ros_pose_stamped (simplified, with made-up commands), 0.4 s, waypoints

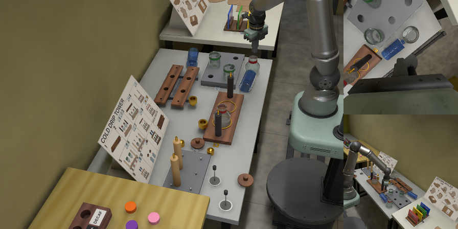R 353 -225 194, 0 0 -100, -61 -79 0, 0. Camera 178 1348 1217, 28 -69 -67, -95 -30 -8
pose: {position: {x: 0.3531, y: -0.2250, z: 0.1945}, orientation: {x: 0.947, y: -0.323, z: 0.001, w: 0.002}}
gripper: {position: 0.0000}

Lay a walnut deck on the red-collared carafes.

pose: {position: {x: 0.3622, y: -0.2815, z: 0.1593}, orientation: {x: 0.960, y: -0.280, z: 0.000, w: 0.002}}
